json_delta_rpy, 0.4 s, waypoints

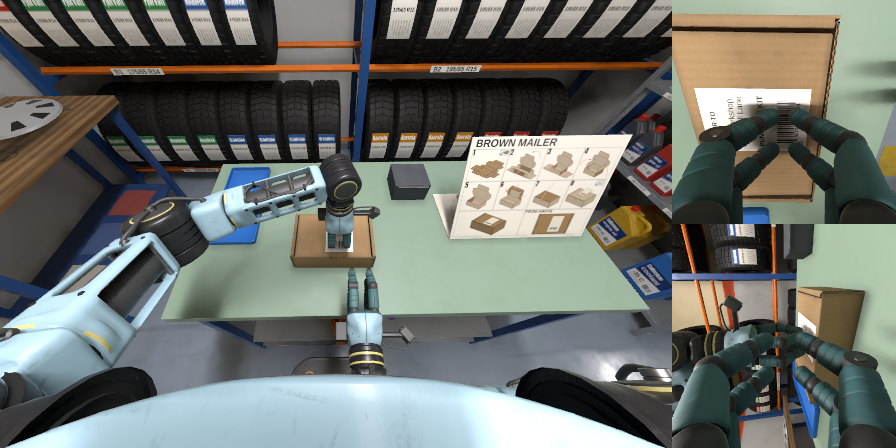R 305 -53 1019, 99 0 -14, -14 0 -99, 18, tips 19 -17 131, 19 18 131, -19 17 131, -19 -17 131. L 438 -8 975, 1 0 -100, -100 0 -1, 8, tips 18 12 131, 19 -12 131, -19 -12 131, -19 12 131. Base. Head 0 55. Camera 125 0 1491, 57 0 -82, 0 -100 0

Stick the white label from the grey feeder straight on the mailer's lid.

{"right": {"position": {"x": 0.1, "y": -0.4, "z": -0.9}, "thumb": {"thumb_x": 0.0, "thumb_y": 0.8, "thumb_z": -0.8}, "index": {"index_x": 0.0, "index_y": 0.4, "index_z": -0.2}, "middle": {"middle_x": 0.0, "middle_y": -0.4, "middle_z": -0.1}, "ring": {"ring_x": 0.0, "ring_y": 0.0, "ring_z": 0.1}}, "left": {"position": {"x": -8.3, "y": 0.2, "z": -18.2}, "rotation": {"roll": 0.0, "pitch": 0.3, "yaw": 0.4}, "grip": 0.08, "thumb": {"thumb_x": 0.0, "thumb_y": 0.1, "thumb_z": 0.0}, "index": {"index_x": 0.0, "index_y": -0.4, "index_z": 0.2}, "middle": {"middle_x": 0.0, "middle_y": 0.1, "middle_z": 0.0}, "ring": {"ring_x": 0.0, "ring_y": -0.1, "ring_z": 0.0}}, "base": {"forward": 0.1, "left": -0.1, "turn_left": 0.0}}
